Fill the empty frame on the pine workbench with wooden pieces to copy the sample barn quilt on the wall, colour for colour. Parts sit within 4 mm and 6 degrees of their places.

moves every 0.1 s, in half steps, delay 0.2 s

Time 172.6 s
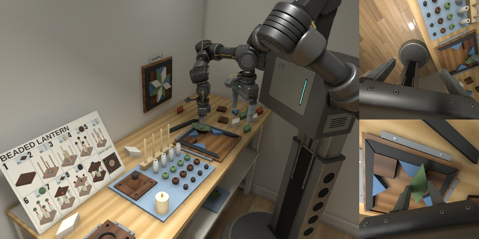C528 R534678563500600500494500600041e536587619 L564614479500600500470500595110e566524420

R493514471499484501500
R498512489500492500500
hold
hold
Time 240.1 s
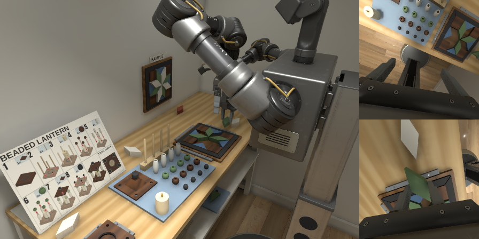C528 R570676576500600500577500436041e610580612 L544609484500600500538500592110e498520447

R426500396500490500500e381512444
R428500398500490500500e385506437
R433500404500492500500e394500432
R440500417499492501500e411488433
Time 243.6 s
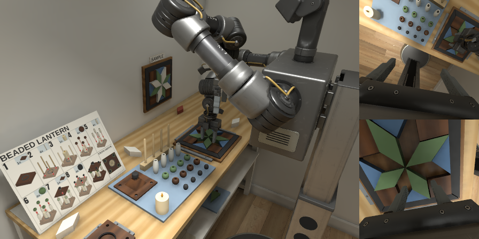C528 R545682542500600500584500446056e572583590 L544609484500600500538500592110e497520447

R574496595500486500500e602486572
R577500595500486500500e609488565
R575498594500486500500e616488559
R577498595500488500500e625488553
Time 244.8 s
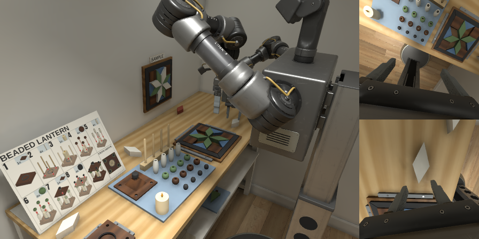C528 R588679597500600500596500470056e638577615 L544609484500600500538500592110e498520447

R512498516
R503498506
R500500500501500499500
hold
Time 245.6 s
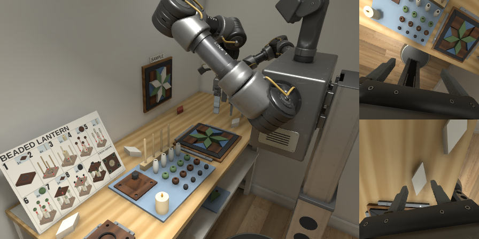C528 R592679602500600500596500473056e642577615 L544609484500600500538500592110e498520447

R500536500
R500524500
R501514499
R499506499
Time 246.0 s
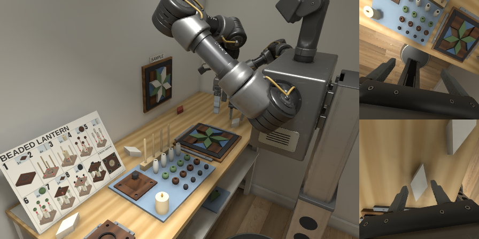C528 R593687602500600500596500473056e641582615 L544609484500600500538500592110e497520447

hold
R500500500
hold
hold
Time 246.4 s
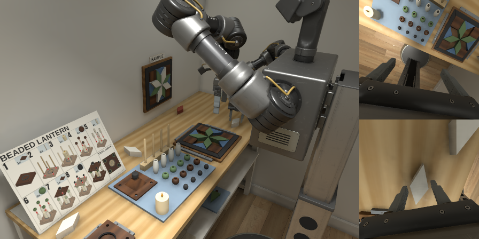C528 R593688602500600500596500473056e641583615 L544609484500600500538500592110e497520447

R501498499500500500460
R500498500500500500460
R500500500500500500460
R500500500500500500460
R500500500500500500490
R500500500500500500490
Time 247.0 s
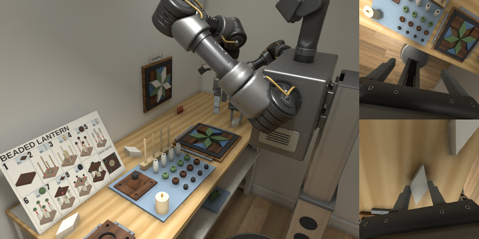C528 R593688602500600500596500473041e641583615 L544609484500600500538500592110e497520447

R499488499500500500490
R499468499
R491448487500502500500
R472436466500506500500
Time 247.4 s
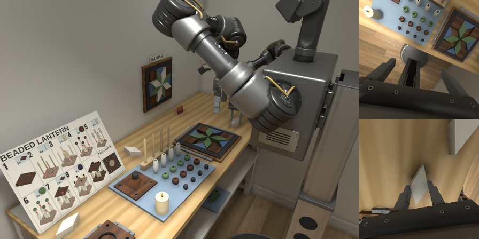C528 R592685602500600500596500473041e642581615 L544609484500600500538500592110e497520447

R449446441500512500500
R428470416499518499500e400484500
R416490403499520499500
R414498400500522500500
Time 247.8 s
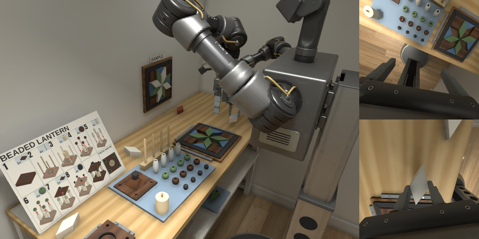C528 R583675591500600500594501465041e631577615 L544609484499600500538500592110e498520447

R418500402500522500500
R423500405500520500500
R433502418500518500500e390506460
R445504434499514501500e412502461
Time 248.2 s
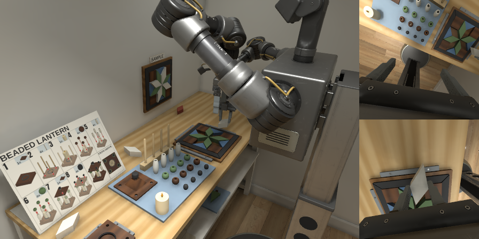C528 R566675571500600501588500452041e604579610 L544609484500600500538500592110e498520447

R462510456499510501500e446506474
R480514478e472512485
R493514493e492516494
R500508500500500500500e500510500
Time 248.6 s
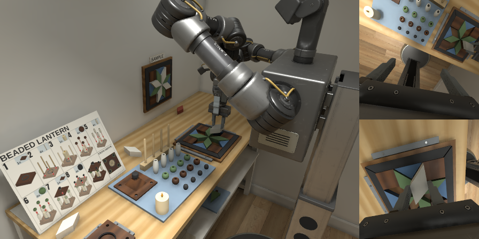C528 R557676561500600500584500445041e591580604 L544609484500600500538500592110e498520447

R501500501e499500499
hold
hold
hold
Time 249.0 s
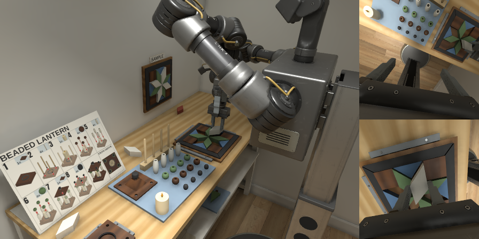C528 R558678561500600500584500445041e590581604 L544609484500600500538500592110e498520447

R500500500
R500502500
R501508501
R501516501
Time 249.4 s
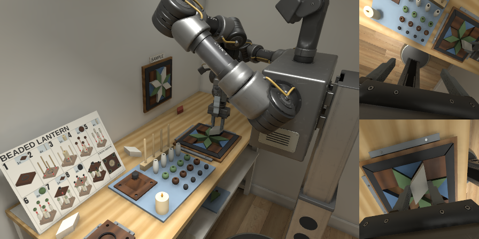C528 R557678561500600500584500445041e590581604 L544609484500600500538500592110e498520447

R500526500
R500532500
R500532500
R500524500
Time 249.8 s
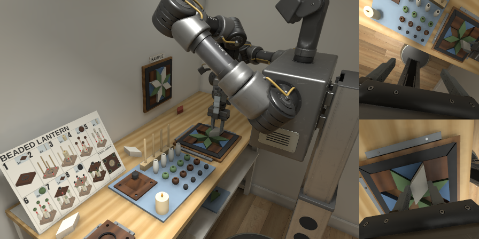C528 R557683561500600500584500445041e590585603 L544609484500600500538500592110e498520447

R500514500
R500506500
hold
hold
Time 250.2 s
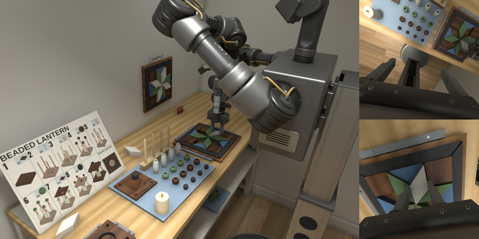C528 R557686561500600500584500445041e590588603 L544609484500600500538500592110e498520447

R501502499500500500515
hold
hold
hold
R501488501
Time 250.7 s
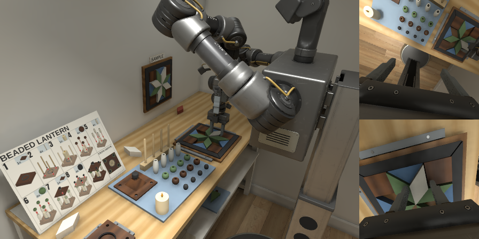C528 R558686561500600500584500445056e590588603 L544609484500600500538500592110e498520447

R505468506
R523458522500496500500
R552464545500492500500
R578480567500490500500
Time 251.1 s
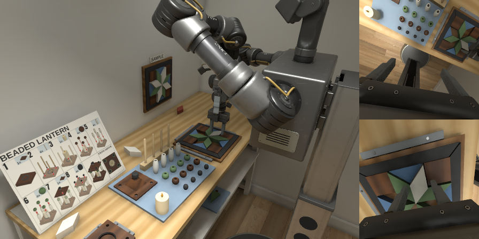C528 R558682562500600500584500446056e593584605 L544609484500600500538500592110e498520447

R594492582500488500500e626480545
R600500588500488500500
R601500586500488500500
R601500586500488500500
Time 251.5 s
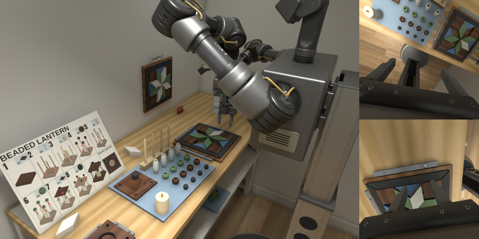C528 R575679576500600500588500452056e618580613 L544609484500600500538500592110e498520447

R603498588500486500500
R601500589500486500500
R601500589501486499500e625490482
R597500585501488499500
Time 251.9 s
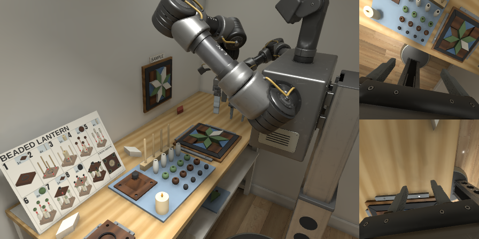C528 R596679594499600500592500461056e649580614 L544609484500600500538500592110e498520447

R592500579500488500500
R582500571500490500500
R567500558501490499500
R548500540
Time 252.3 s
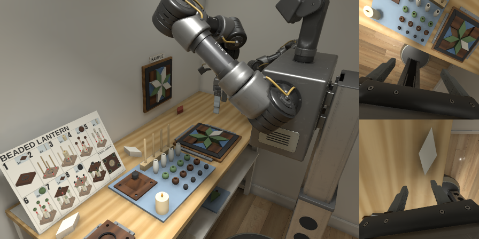C528 R616679612499600500595500469056e670579608 L544609484500600500538500592110e497520447

R529500525501496499500
R515498513
R505498506
hold
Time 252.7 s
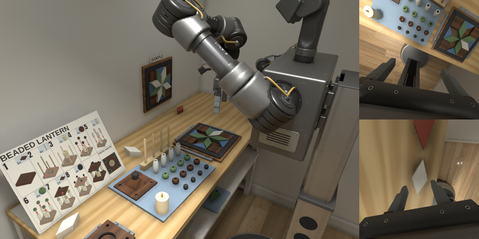C528 R625679619500600500596500473056e676580606 L544609484500600500538500592110e498520447

hold
R499518499
R500534500
R500540500
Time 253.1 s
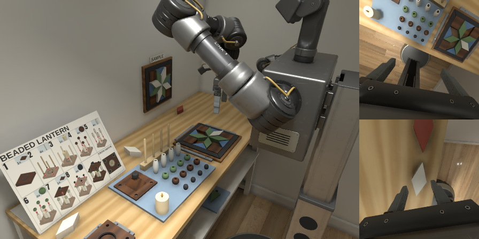C528 R625679620500600500596500473056e676580606 L544609484500600500538500592110e498520447

R500534500
R500524500
R500514500
R500506500
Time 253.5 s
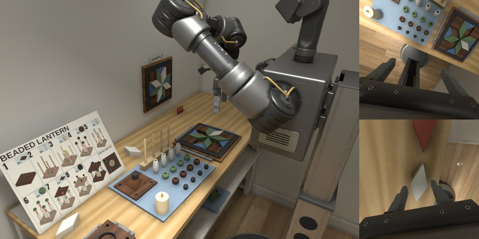C528 R625687620500600500596500473056e672581608 L544609484500600500538500592110e498520447

hold
hold
R500500500500500500460
R500500500500500500460
R499500499500500500460
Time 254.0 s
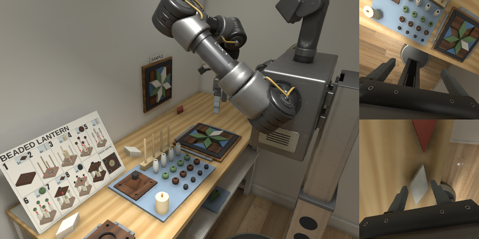C528 R625688620500600500596500473056e672581608 L544609484500600500538500592110e498520447

R499500499500500500460
R500496500500500500490
R500478500500500500490
R497456497500498500490
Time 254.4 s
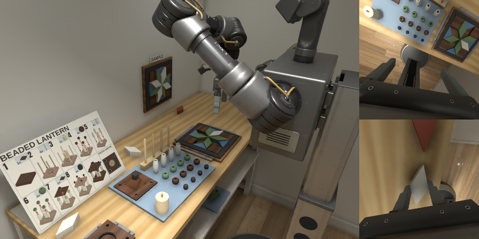C528 R625688620500600500596500473041e672581608 L544609484500600500538500592110e498520447

R481438485500490500500
R457434471500482500500
R428452455500472500500
R406478442499462499500
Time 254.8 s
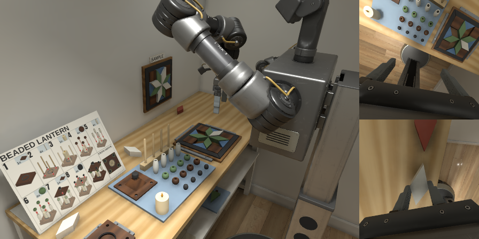C528 R622678618500600500597500477041e674579607 L544609484500600500538500592110e498520447

R394494435499456499500e394490535
R392498433500456500500e383490529
R394498432500456500500e376494522
R395498431499456501500e373498513
